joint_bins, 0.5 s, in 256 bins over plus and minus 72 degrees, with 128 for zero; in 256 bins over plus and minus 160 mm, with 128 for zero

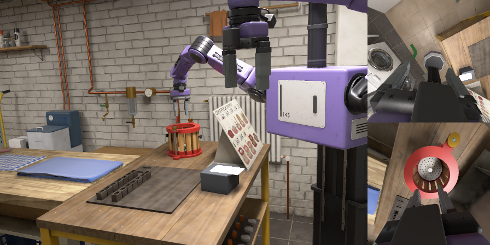R joints 133 27 -85 87 72 -82 22, 192 -721 221, 1 0 -100, -97 23 -1, 45. L joints 149 22 39 70 4 -117 65, 537 210 436, 0 0 -100, 0 -100 0, 94. Torso joints 828. Base. Camera 1006 773 494, -48 -86 -19, -87 49 -6

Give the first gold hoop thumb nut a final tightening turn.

122 114 139 138 131 134 131 122 128 128 128 129 128 128 128 255 129 128 128 128
